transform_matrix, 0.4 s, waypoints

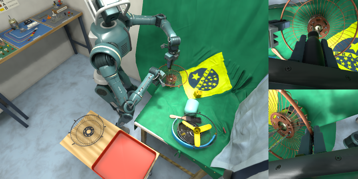R 399 -43 848, 31 33 -89, -62 -64 -45, 5. L 450 38 972, 0 -1 -100, 69 73 -1, 29. Base. Camera 340 -892 1820, -12 61 -78, 99 15 -4
right matrix: 0.726 -0.615 0.308 0.399 -0.688 -0.645 0.333 -0.043 -0.006 -0.454 -0.891 0.848; gripper: 0.005
left matrix: -0.726 0.688 -0.004 0.450 0.688 0.726 -0.007 0.038 -0.002 -0.007 -1.000 0.972; gripper: 0.029
base: 0.000 0.000 0.000

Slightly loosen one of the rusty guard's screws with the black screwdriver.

right matrix: 0.729 -0.608 0.313 0.399 -0.684 -0.645 0.341 -0.042 -0.005 -0.463 -0.887 0.850; gripper: 0.000
left matrix: -0.854 0.520 -0.003 0.450 0.520 0.854 -0.005 0.038 0.000 -0.006 -1.000 0.952; gripper: 0.000
